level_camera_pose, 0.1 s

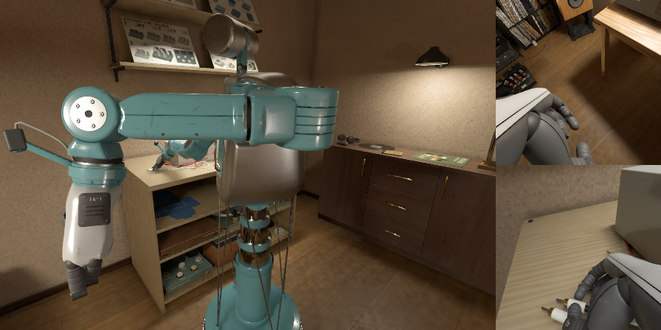R -554 453 1388, -65 72 -26, -12 24 96, 1, tips 18 34 107, 19 56 108, 6 44 63. L -243 247 294, -46 84 28, -45 -50 74, 12, tips 17 -28 106, 17 -66 108, 6 -44 74. Base. Camera 1276, 0 29 96, 100 -1 0
R362613597435572474488524596001t500500500i500500500m500500500 L439562324454584528455450574012t500500500i500500500m500500500 B500500500

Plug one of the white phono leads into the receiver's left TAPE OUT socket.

R361614598435572475489524596000t502518489i502485490 Lm500500499
